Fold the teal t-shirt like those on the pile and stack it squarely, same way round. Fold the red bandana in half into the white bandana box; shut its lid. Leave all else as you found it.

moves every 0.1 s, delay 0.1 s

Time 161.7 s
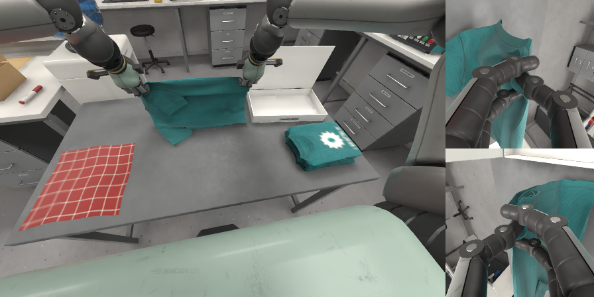C555 R523583391489582557515558420000t500496642i523489640m500511648r477497643e594513315 L423581372490582557486443581000t500503644i523512640m500486649r477500644e383512275 E490555

R502507487 L502507487
R503508486 L502508486
R503509485 L502509485
R502510486 L502510485
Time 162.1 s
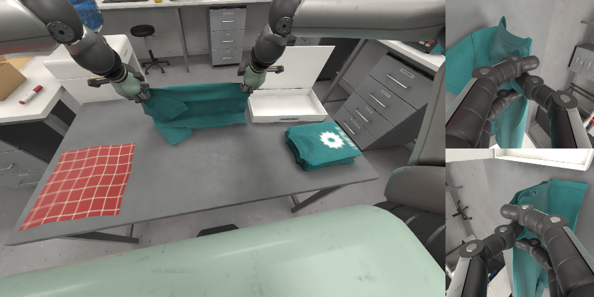C555 R524587385489582556515557420000t500496642i523489640m500511648r477497643e597514314 L424584366490582557486442580000t500503644i523512640m500486649r477500644e381513273 E490555

R503512486 L502512485
R503514485 L502514485
R503515485 L503515485
R503516485 L503516485
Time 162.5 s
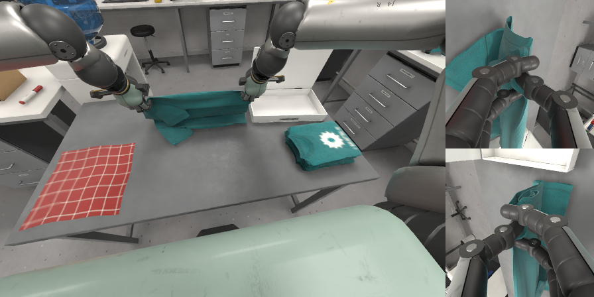C555 R525593379489582557515557420000t500496642i523489640m500511648r477497643e599517314 L425590360490582557486442581000t500503644i523512640m500486649r477500644e379516272 E490555

R503516485 L502517484
R502516486 L502517484
R502518485e501505502 L502518484e498505501
R503518484 L502519484
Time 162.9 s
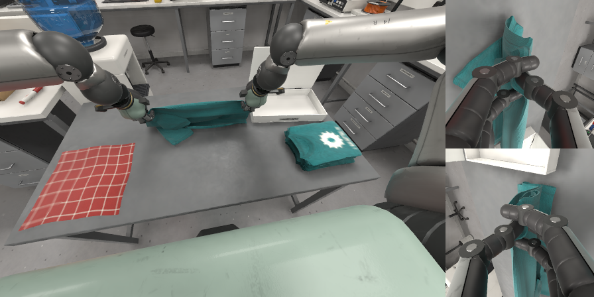C555 R526600373490582557515557420000t500496642i523489640m500511648r477497643e601520314 L426598354490582557486442581000t500503644i523512640m500486649r477500644e377519272 E490555

R504516485 L503517485
R503517484 L503518485
R503516484 L502517485
R503515485501500500500 L502517486501500500500
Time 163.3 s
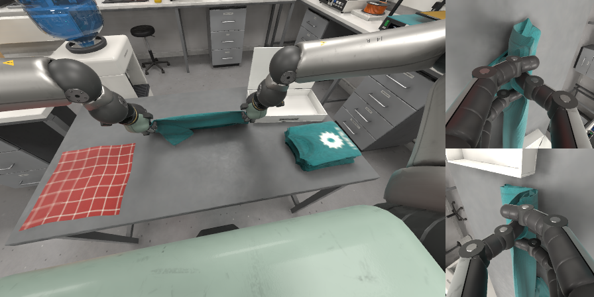C555 R527609367490582557515558420000t500496642i523489640m500511648r477497643e602523315 L427607348490582557486442581000t500503644i523512640m500486649r477500644e375522272 E490555

R503515484502500500500 L502517486502500500500
R503514485502500501500 L502516486502500500500
R503513486503500501500 L502515486503500500500
R503513485 L503515486503500501500
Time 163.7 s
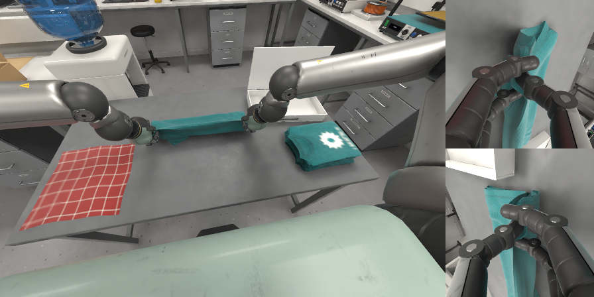C555 R528615361489580559514560421000t500496642i523489640m500511648r477497643e604527315 L428614342490580559486440579000t500503644i523512640m500486649r477500644e374527272 E490555

R503513485502500500500 L502515486502499501500e502506505
R503512486503500500500e498505503 L502513487502499500500e502506504
R503512486503500501500 L502512486503500500500e500509503
R502509487 L502511486e500508503
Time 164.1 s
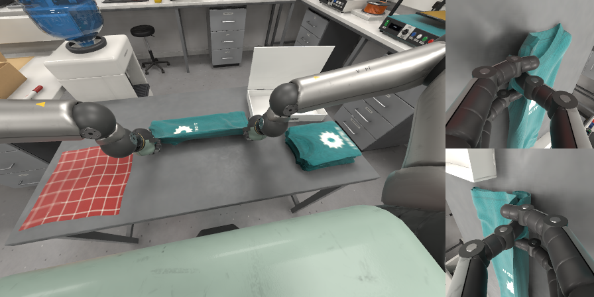C555 R529621355489578562514563424000t500496642i523489640m500511648r477497643e603530316 L429620337488578562486437577000t500503644i523512640m500486649r477500644e374530274 E490555

R502508487501500500500 L502509486502500500500
R503507487 L502507486
R502506486 L502506486
R502504487 L503504487
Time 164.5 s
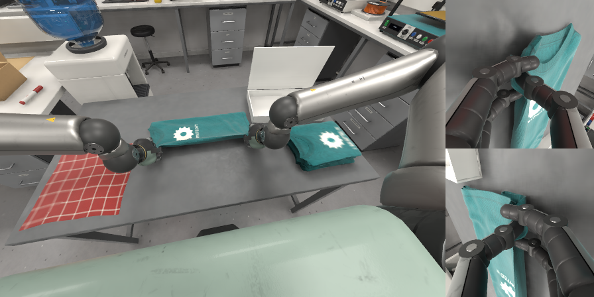C555 R530625350488577563514564424000t500496642i523489640m500511648r477497643e602532317 L430624331488576564486435575000t500503644i523512640m500486649r477500644e375532275 E490555

R503503487 L502503487
R503503488 L502503488
R502502489 L502502488
R501501493
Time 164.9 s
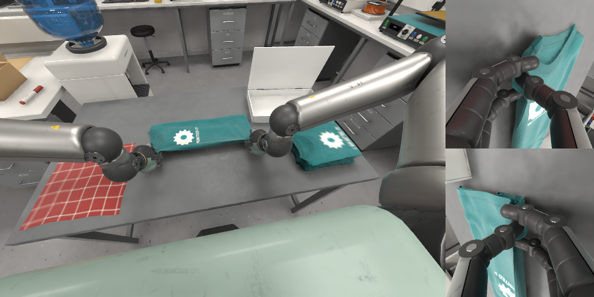C555 R531626344488577563514564424000t500496642i523489640m500511648r477497643e601533318 L431626326489576564486435575000t500503644i523512640m500486649r477500644e375533277 E490555

L500500497
hold
L500499499
hold
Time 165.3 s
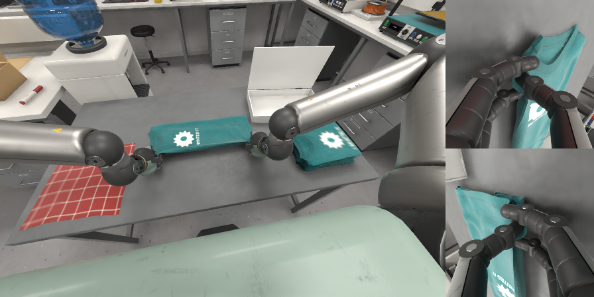C555 R531627344488577563514564424000t500496642i523489640m500511648r477497643e601533318 L431626325488576563486436575000t500503644i523512640m500486649r477500644e376533277 E490555

Rt500517490
R501499498t500510494i500507503m500488495r500501500 Lt500487491i500493502m500515493r500502498
Rt500492500i500520505m500503498r500517503 L500499498t500507498i500481505m500499497r500486501
R501498498t500476503i500532506m500514499r500527504 L501498497t500522501i500469506m500487498r500479502
R500497497t500473503i500534504m500518499r500524502 L501498497499500500500t500525502i500466504m500484499r500474502
R500497497t500477502m500516500r500520501 L501498497t500525502i500473502m500484500r500480501
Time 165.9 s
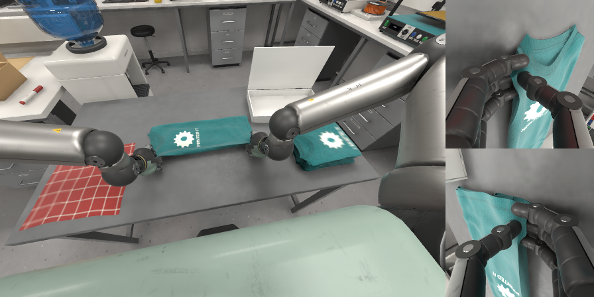C555 R532626343488577563514564424016t500484644i523511646m500518647r477516646e601532318 L431626324488577563486436575016t500514644i523490646m500480647r477485646e376532277 E490555

R500498497499500500500t500488501m500511500r500511500 L500497497499500500500t500514501i500485500m500493500r500489500
R501499496t500495500i500510500m500509500 L501497497i500494500m500495500
R501499495498500500500i500509500r500506500 L501497497499500500500t500502500
R501498495i500509501m500506501r500505501 L501496496m500499500
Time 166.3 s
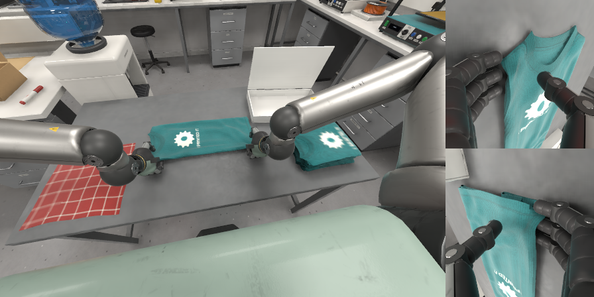C555 R532625342488577562514563424042t500469645i523526646m500528646r477528646e601531318 L432625324489578562486437576043t500531645i523471646m500470646r477470646e376531277 E490555

R501497496498501499500i500508501m500505501r500505501 L501496496498500500500
R501496495498500499500r500503501 L501495496497500500500m500501500
R500494494497500499500i500505501r500499500 L501494495497500499500
R501492494495500499500i500503501m500498500 L502492494495500499500
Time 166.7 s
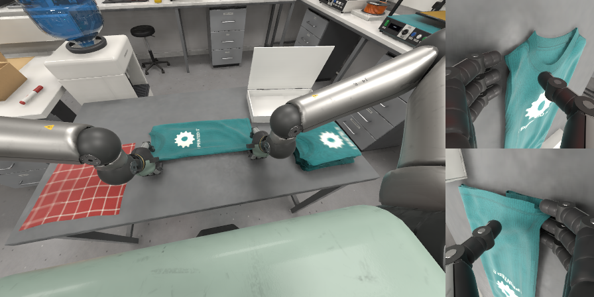C555 R532624340489580560515560422048t500468645i523533646m500534647r477533647e600529317 L432624322489580559486440578044t500531645i523470646m500470646r477470646e376529276 E490555

R500490494493500499500i500498500m500496500r500497500 L502490494493500499500
R501489495492500499500i500496500 L501489495493500499500e498486492
R501488498492500499500i500495500r500499500 L500488497492500499500
R500487499492500499500i500497500e504486492 L500487499491500499500
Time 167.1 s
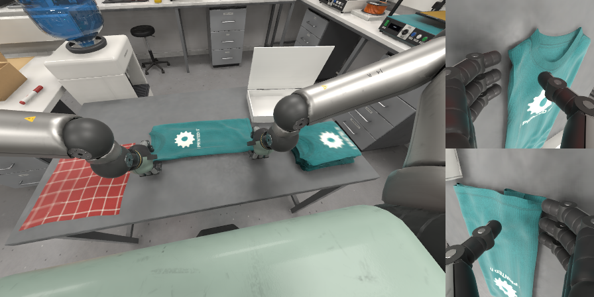C555 R532620338491586551516552416045t500468645i523532647m500531647r477530647e603525314 L432620320490585551485448584044t500532645i523470646m500470646r477470646e375524272 E490555

R499486500491501498500e502487495 L501485501491500498500
R499484502490500498500e502489494 L500484502491500498500
R499483503490500498500 L499483502490500498500
R500481504490500498500 L499481503489500498500
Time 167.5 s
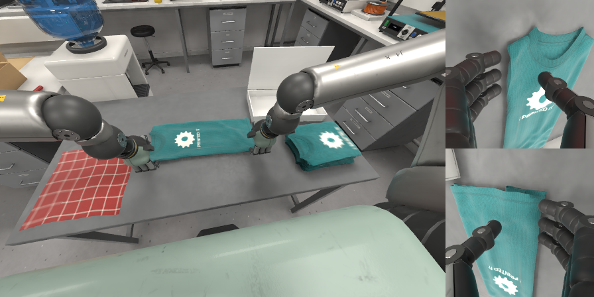C555 R532614339493592538517539409044t500468645i523530647m500530647r477530647e604519312 L432614320493592539484461590044t500532645i523470646m500470646r477470646e375519269 E490555

R499480505489500498500 L499480505489500498500
R499479506488500498500e494485497 L499479506488500498500e509484501
R499478507488500498500e489479497 L499478507488500498500e513479501
R499484505492500499500e490484498 L500484505492500499500e511484502
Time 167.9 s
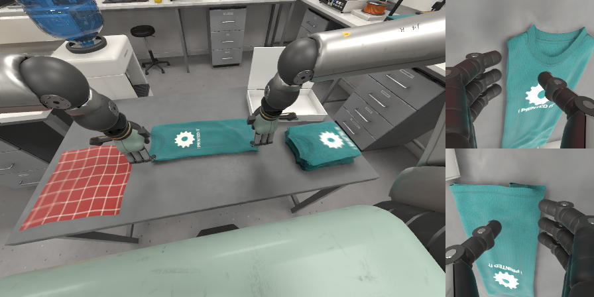C555 R532605341496597522518523404044t500468645i523530647m500530647r477530647e602512310 L432605322496597522483477596044t500532645i523470646m500470646r477470646e377512268 E490555

Le505494502
L500499499
R500499499500500500500 L500499499500500500500
hold
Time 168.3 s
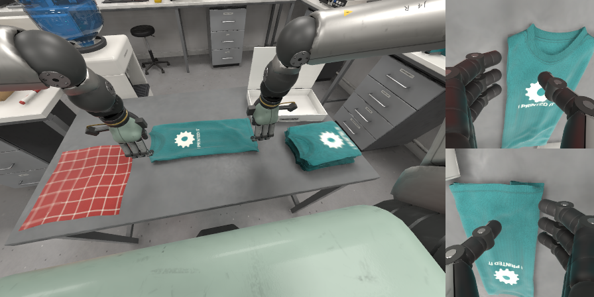C555 R532602342497598517518518403044t500468645i523530647m500530647r477530647e601511309 L432602323497598517482482597044t500532645i523470646m500470646r477470646e378510268 E490555

R500499499500501500500t500499500i500501500m500501500r500501500 L500500500t500501500i500499500m500499500r500499500
R498500498500503500500 L501500505499502500500
R495500497500505501500 L502499511499506500500
R493500497500507501500 L503499516498508500500i500499500
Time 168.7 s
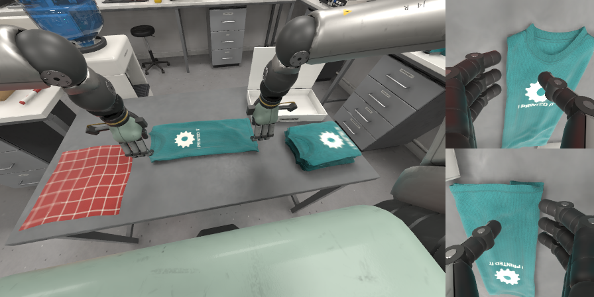C555 R531602342497598517515517403045t500468645i523531647m500531647r477530647e600510310 L432602325497599516485484597045t500532645i523470646m500470646r477469646e380511270 E490555

R492500496500508502500 L503500518498508501500
R491500495500509502500 L503500519498509501500
R491500495500510502500 L504500520497510501500
R490500495500511502500 L504500521497510500500
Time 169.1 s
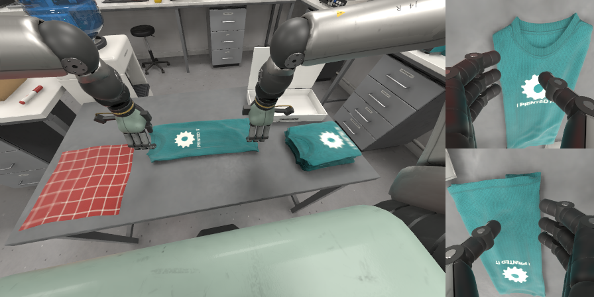C555 R527603340497598517502517402045t500468645i523531647m500531647r477531647e597510311 L433602333498599513498487599045t500532645i523469646m500469646r477469646e385510276 E490555

R490500496499511502500 L504500522498511500500
R489501496499511502500 L505500522498511501500e520497517
R488501495500511502500 L506501523497512501500e523497518
R488501495500512502500 L507501523497513500500
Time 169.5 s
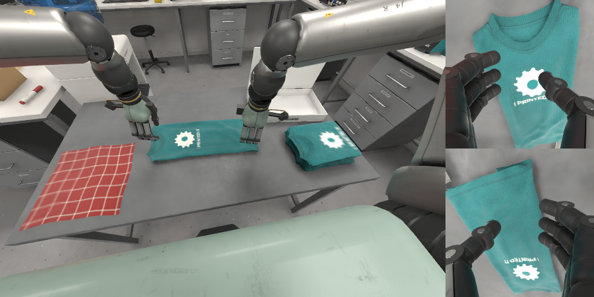C555 R523603338497599517485516403045t500468645i523531647m500531647r477531647e593510314 L435603343499600508515492599045t500532645i523469646m500469646r477469646e393510283 E490555

R487501495500513503500 L507501523497513501500
R486501495500513503500e486498505 L508501523498513501500
R486502496500513502500 L509502521498513500500
R485502496500514502500 L510503519498514500500
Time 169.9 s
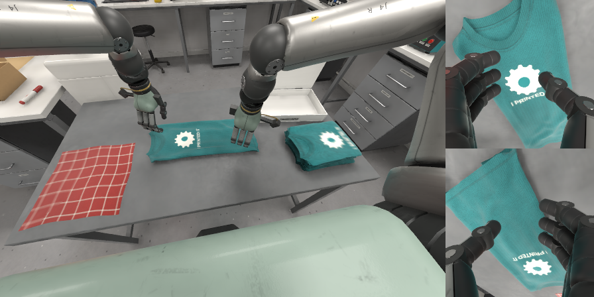C555 R517604337497598517466515407045t500468645i523531647m500531647r477531647e587509316 L438604354500600503534497594045t500532645i523469646m500469646r477469646e403510290 E490555

R484502496499514503500 L511503519499514500500
R484503496499514503500 L512502516499514501500
R484503496500514502500 L512502513499514501500
R483503496500515502500 L514503511499515500500
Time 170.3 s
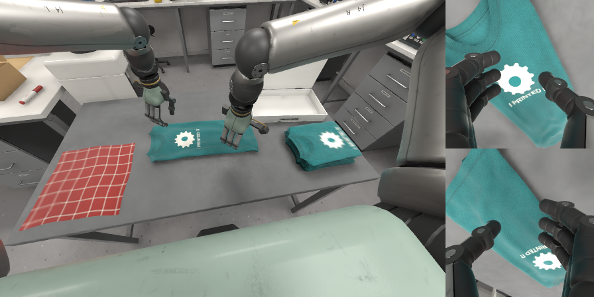C555 R510606335497599517446512417045t500468645i523531647m500531647r477531647e579510319 L443605362500600500554500584045t500532645i523469646m500469646r477469646e414512296 E490555

R482503496500515503500e480497504 L515504509500515499500
R480504496500516503500e476492501 L518504508500516499500
R479505497499517503500e474495502 L520505508500518500500
R478507499499517503500 L521506508500518500500e523512511
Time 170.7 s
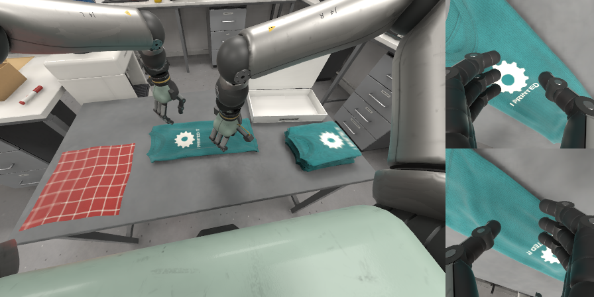C555 R501608334497599517427510432045t500468645i523531647m500531647r477531647e570508320 L450607366500600499572500569045t500532645i523469646m500469646r477469646e423513300 E490555

R476507499499518503500 L524507508500518500500
R477508499499517503500 L523509507500518499500
R477508499499517503500 L524509506499518499500
R478509499499516503500 L523508506499516500500
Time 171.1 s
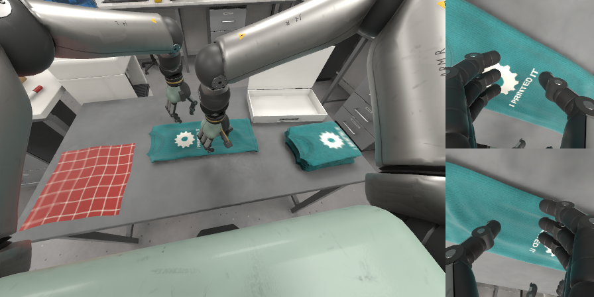C555 R491611334498599515412505454045t500468645i523531647m500531647r477531647e559512323 L460611370501600498589500546045t500532645i523469646m500469646r477469646e433517303 E490555

R480509500499515502500 L521509506500515500500e525518508
R483509500499513502500 L518510505500513499500
R485510500500511502500 L515510503500511499500
R488509500500508502500 L512508502500508500500e516515504
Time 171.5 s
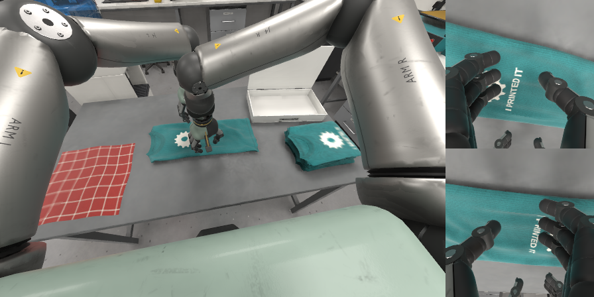C555 R483616334498599514403502474045t500468645i523531647m500531647r477531647e551517324 L469616373501600497596500526045t500532645i523469646m500469646r477469646e442523306 E490555

R491509499500506501500 L509508501500506500500e513516504
R495509500500504501500 L505510500500504500500e509513503
R498509499 L502509500e505509502
R500509499 L501509499e503509502
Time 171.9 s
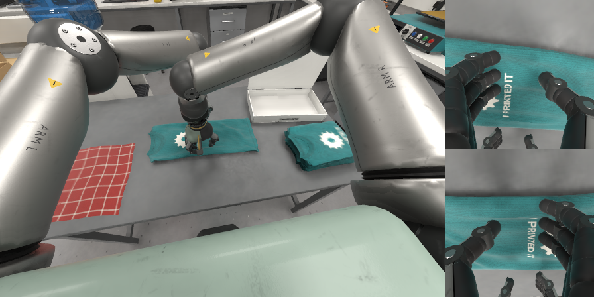C555 R479620334497599514402500482045t500468645i523531647m500531647r477531647e548520325 L472620374501600496598500518045t500532645i523469646m500469646r477469646e446527307 E490555

R500510499 L500510498e501509502
R500510499 L500510498e501510502
R500509499 L499508498
R500507499 L499507498
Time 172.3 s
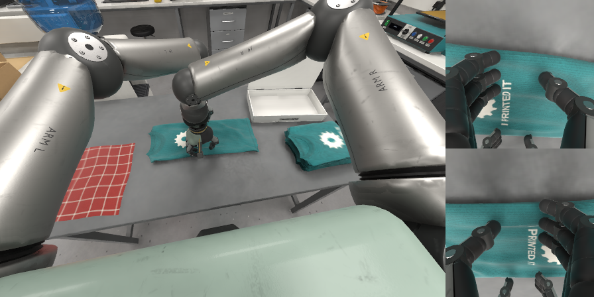C555 R479624334497599514402500482045t500468645i523531647m500531647r477531647e548523326 L472624374501600497598500518045t500532645i523469646m500469646r477469646e445530307 E490555

R500505499 L500506499
R500504499 L500505499
R501504499 L500503498
R500504499 L500503498e502510502
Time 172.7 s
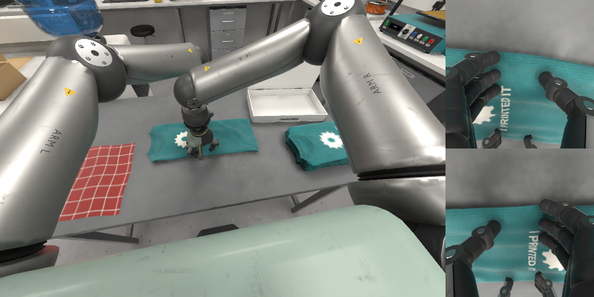C555 R479627334497599514402500482046t500468645i523531647m500531647r477531647e547524326 L472627374501600496598500518045t500532645i523469646m500469646r477469646e445532308 E490555

R500503499 L500503499
R501504499
Ri500501500
R501503499m500501500
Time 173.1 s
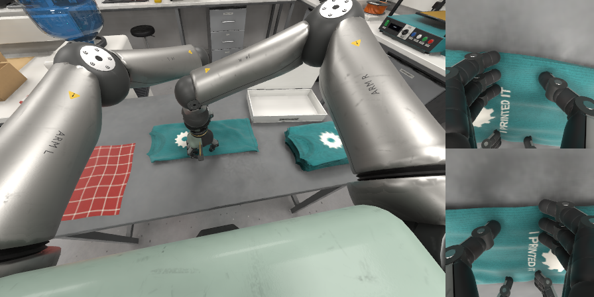C555 R479628334497599514402499482045t500467645i523531646m500531647r477531647e548525327 L472628374501600497598500518045t500532645i523469646m500470646r477469646e446534309 E490555

Lt500501500
Lm500499500
Rt500502500i500498500m500497500r500496499 Lt500497500i500502500m500502500r500502500
Rt500505500i500496500m500495500r500494499 L500502498t500495500i500505500m500504500r500505500
R500504499i500496501r500495500
Rt500505500m500495500r500496500 L500502499t500495500i500505500m500504500r500505500
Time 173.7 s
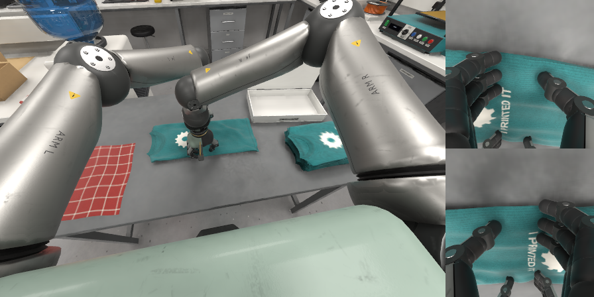C555 R479628334497599514402499482040t500470645i523529646m500528646r477526646e547525327 L472628374500600497598500518040t500530645i523472646m500472646r477472646e445534309 E490555

Rt500505500i500496500m500495500r500496500 L500502499t500495500i500505500m500504500r500505500
R502504499t500505500i500496500r500495500 Lt500495500i500505500m500504500
Rt500505500m500496500 Lt500495500i500505500m500504501r500505500
Rt500504500m500496500r500496500 Lt500495500i500505500m500504501
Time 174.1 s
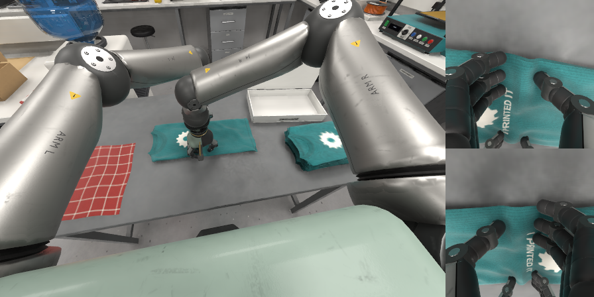C555 R479628334497599513402499482031t500475645i523528646m500524646r477521646e547525327 L472628375500600497598500518031t500525645i523477646m500476646r477477646e446534309 E490555

Rt500504500i500496500m500496500r500495500 Lt500495500i500504500m500504500r500504500
Rt500504500m500496500 Lt500495500i500505500m500505500r500504500
Rt500504500m500496500r500495500 Lt500495500i500505500m500505500r500504500
Rt500504500m500496500r500495500 Lt500495500r500504500
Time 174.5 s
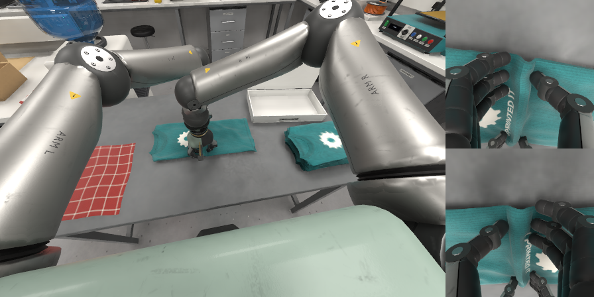C555 R479628334497599513402499482024t500479645i523526646m500520646r477517646e547525327 L472628375500600497598500518021t500520645i523482646m500481646r477481646e446534309 E490555

Rt500504500i500496501m500496500r500495500 Lt500495500i500505500m500504500r500504500
Rt500504500m500496500r500495500 Lt500494500m500504500r500504500
Rt500504500m500496500r500495500 Li500505500m500504500r500504500
Rt500504500i500496500m500496500r500495500 Lt500494499i500505500m500504500r500505500
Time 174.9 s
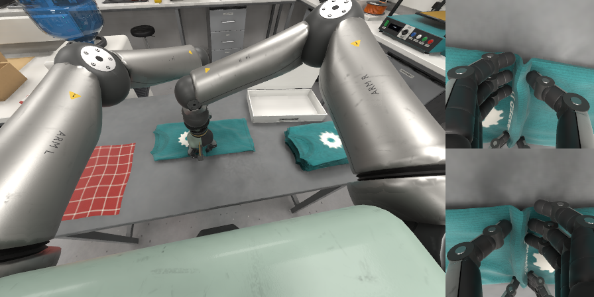C555 R479628334496599513402499482017t500482645i523525646m500516646r477511647e547525327 L472628375501600497598500518013t500516645i523487646m500485646r477485646e446534309 E490555

Rt500504500i500495500m500495500r500495500 Lt500494499i500505500m500504500r500505500
Rt500505500m500495500r500494500 Lt500494499i500505500m500504500r500505500
Ri500495500m500495500r500494500 Lt500494500i500505500m500505500r500505500
Rt500505500i500496500m500494500r500494499 Lt500499500i500505500m500505500r500505500
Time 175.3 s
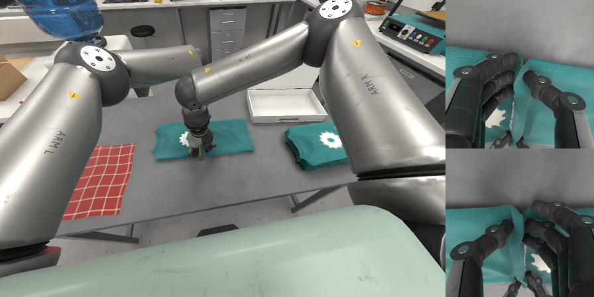C555 R479628335497599514402499482010t500485645i523521646m500513647r477506647e547525327 L472628375501600497598500518007t500512646i523491647m500487647r477489647e446534309 E490555

Rt500500499i500496500m500494500r500494499 Li500506500m500505500r500506500
Rt500499500i500496501m500494500 Li500507499m500506499r500506499
Ri500496501m500494500 Li500507499m500506499r500507499
Ri500496500m500494499 Lm500506499r500507499
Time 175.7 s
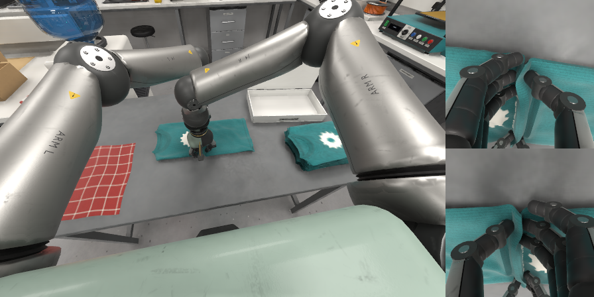C555 R479628335497599514402499482006t500484645i523517647m500508647r477502647e547525327 L472628375501600497598500518006t500515646i523496647m500490647r477494647e446534309 E490555

Ri500495500m500493499 Lm500506499
Ri500495500m500493499 Li500502499m500502499r500503499
Ri500495500m500499499 Lt500488495i500506497m500505498r500505497
Ri500495500 Lt500479491i500511495m500510496r500510495
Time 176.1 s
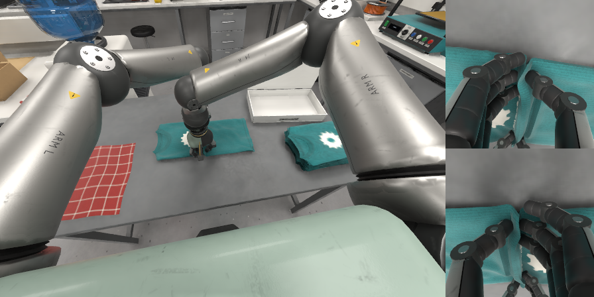C555 R479628335497599514402499482004t500483645i523513647m500505647r477502647e547525327 L472628375501600497598500518006t500515646i523497647m500492647r477496647e446534309 E490555

Ri500495500 Lt500472484i500515492m500515493r500514492
R502502499 L501500499t500473485r500513493
R502496499i500496501e497493500 L500495499e502497501
R501488499i500495500m500499500e497484500 L500487499i500507496e501488501
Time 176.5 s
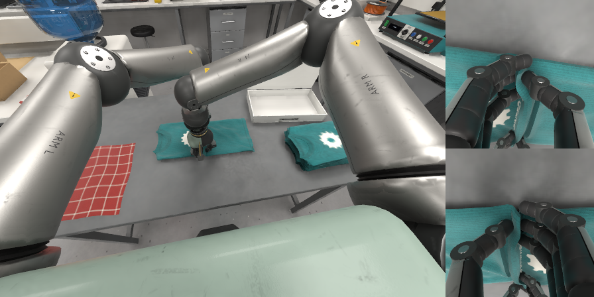C555 R479628334497599514402500482005t500484645i523508647m500507647r477502647e547524327 L472629374501600496598500518002t500509644i523510641m500489648r477501645e446534308 E490555

R500479498i500495500e498479500 L500478498t500478488i500502500r500509496e501481500
R500473497i500494500e500478500 L499472497e502478500
R500472498t500507498i500497499m500496499r500497499e500477500 L499471498e502478500
R500474499t500516493i500494496m500491496r500491496e499477500 L500474499e503479500
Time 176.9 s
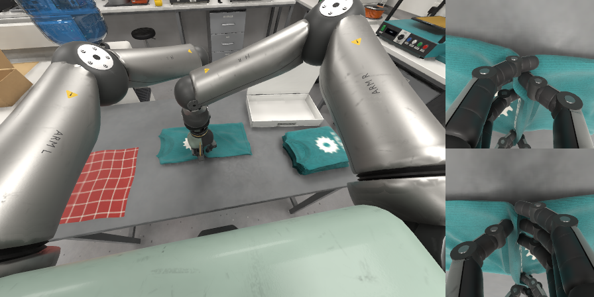C555 R479627334497599514402500482004t500484645i523502647m500506647r477501647e547524326 L472627374501600497598500518002t500507643i523511641m500488648r477500645e445533308 E490555

R500477499t500524488i500490494m500487494r500487494e499479500 L500477499e504481500
R500480499t500525487i500490494m500486493r500487493e499482500 L500480499r500510495e504484500
R500481499m500485493e499483500 L500481499e503484500
R500482499t500522488i500497499e499484501 L500481498e503485501
